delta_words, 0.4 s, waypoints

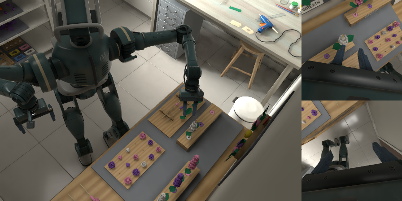R -374 984 553, 0 100 0, -86 0 -52, 110. L 283 1122 726, 3 85 -53, -100 0 -5, 36. Base. Camera 1369, 7 82 58, 100 -8 0

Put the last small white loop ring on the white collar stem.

R right 0 L left 73 down 27 near 25 tipaway 0 B500500500
